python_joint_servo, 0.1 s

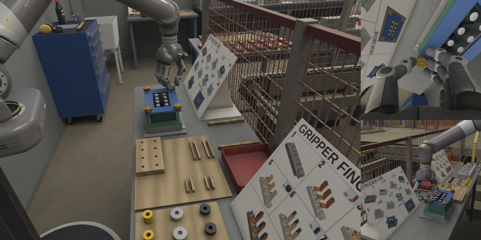R joints -44 48 -38 83 12 71 144, 655 220 997, 0 0 -100, -96 -28 0, 24, tips 0 -23 176, 30 19 177, 0 24 179, -30 18 177. Torso joints 815. Base. Camera 340 -745 1427, 29 80 -53, 93 -36 -4
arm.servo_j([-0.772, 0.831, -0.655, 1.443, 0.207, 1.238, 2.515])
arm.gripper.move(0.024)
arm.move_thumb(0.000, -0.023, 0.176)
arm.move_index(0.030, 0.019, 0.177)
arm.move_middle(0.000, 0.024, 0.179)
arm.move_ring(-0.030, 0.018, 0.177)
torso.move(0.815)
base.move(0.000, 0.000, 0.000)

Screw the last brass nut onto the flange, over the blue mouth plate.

arm.servo_j([-0.831, 0.871, -0.761, 1.444, 0.289, 1.275, 2.857])
arm.gripper.move(0.009)
arm.move_thumb(0.000, -0.019, 0.175)
arm.move_index(0.030, 0.018, 0.177)
arm.move_middle(0.000, 0.017, 0.177)
